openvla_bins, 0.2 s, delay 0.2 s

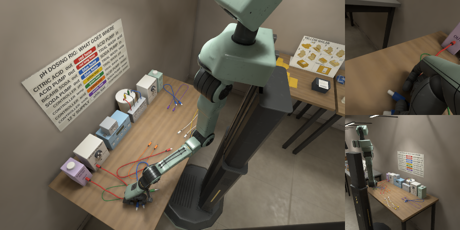R -197 491 1023, 10 79 60, -99 8 7, 11, tips 22 35 128, 23 78 131, 8 53 89, -14 49 79. Base. Camera 1976, 3 -62 -78

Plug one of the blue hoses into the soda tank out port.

121 131 131 128 128 128 27 128 128 127 128 128 128 128 128 128 128 128 128 128 128 128
